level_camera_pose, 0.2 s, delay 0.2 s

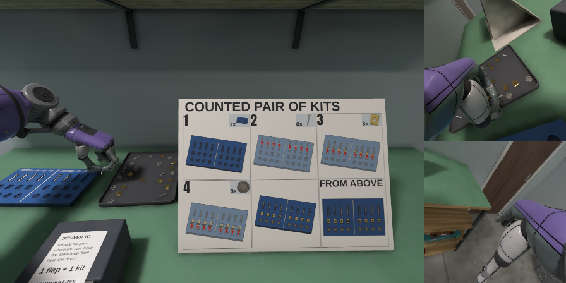R 424 130 -230, 12 98 12, 69 -18 70, 96, tips 15 -12 123, 21 106 124, 4 106 125, -13 107 122. L -295 319 455, 4 100 1, -99 4 -11, 0, tips 18 -39 106, 19 -52 107, 6 -44 65, -10 -42 57. Base. Head 45 27. Camera 369, 0 45 89, 100 0 0
R606533192512598512569482570096t500500500i500500500m500500500r500500500 L426580364504600501401504489000t500500500i500500500m500500500r500500500 B500500500 E500500

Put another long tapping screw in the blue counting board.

R606533192512598512569483570096 L404583369504600500400504500000t500497499i501504498r500501501
